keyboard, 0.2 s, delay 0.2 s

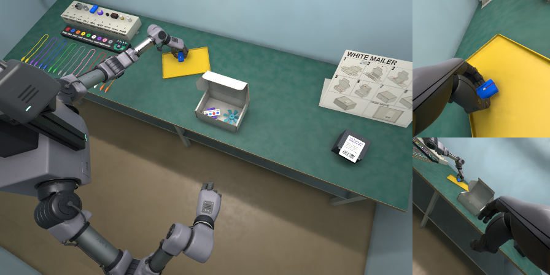R -81 857 113, 5 95 30, 15 -31 94, 51, tips 16 14 124, 23 79 125, 5 80 125, -11 40 66, -27 38 59. L -273 1088 1017, 0 100 0, -100 0 -8, 32, tips 15 -22 124, 23 -70 125, 5 -69 125, -12 -41 57, -27 -38 53. Base. Camera 1109, -9 92 38, 99 10 0

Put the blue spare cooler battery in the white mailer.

L> a1 r42 w1 x15 ring 0 -2 -1
